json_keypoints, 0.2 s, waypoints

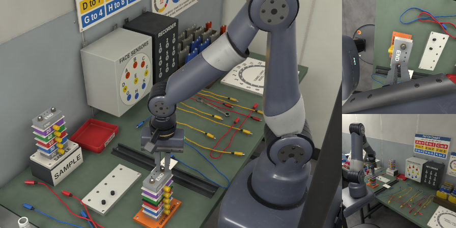R 347 140 165, 1 0 -100, 88 47 1, 12. Base. Camera -93 826 943, 42 -69 -59, -85 -52 1
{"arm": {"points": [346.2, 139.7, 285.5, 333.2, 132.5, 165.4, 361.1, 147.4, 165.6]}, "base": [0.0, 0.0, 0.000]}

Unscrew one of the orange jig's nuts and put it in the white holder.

{"arm": {"points": [346.3, 140.1, 285.4, 341.4, 132.2, 165.4, 353.2, 148.4, 165.5]}, "base": [0.5, -0.6, 0.000]}
